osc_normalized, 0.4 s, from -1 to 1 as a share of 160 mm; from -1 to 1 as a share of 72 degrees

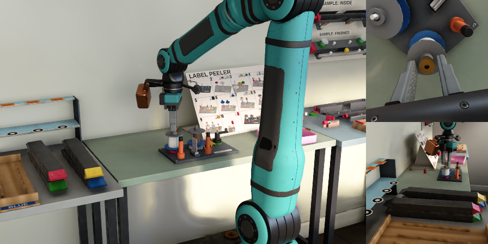R 481 193 98, 0 -1 -100, -96 27 0, 29. Camera -1042 405 568, 95 -15 -28, -16 -99 -1

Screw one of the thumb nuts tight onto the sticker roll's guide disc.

[0.000, 0.003, -0.001, 0.001, 0.003, 0.664, 0.46]
